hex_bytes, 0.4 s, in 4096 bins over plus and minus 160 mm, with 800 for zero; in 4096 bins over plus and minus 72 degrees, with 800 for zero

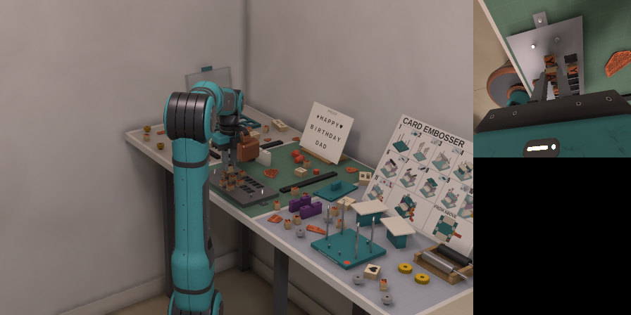R -19 1045 2236, 0 100 0, 83 0 56, 19. Camera 1904, 0 41 91, 100 0 0

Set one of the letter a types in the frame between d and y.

80F7FC80F800800800FFF
